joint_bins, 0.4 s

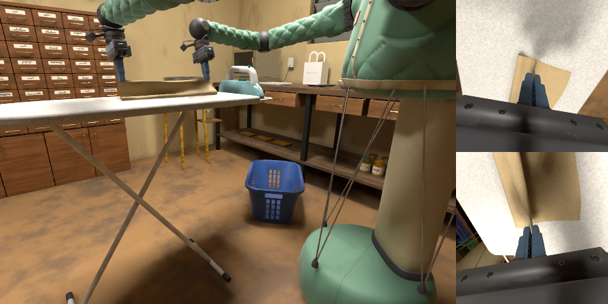R joints 78 46 -81 106 95 -90 14, 725 -168 954, -17 16 -97, 69 -69 -23, 3. L joints 87 18 -89 59 87 -96 86, 984 93 955, -10 10 -99, 70 -70 -14, 3. Torso joints 669. Camera 485 985 981, 12 -94 -31, -99 -12 0

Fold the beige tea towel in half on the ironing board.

120 131 127 104 137 133 99 11 123 96 125 75 124 128 106 10 127
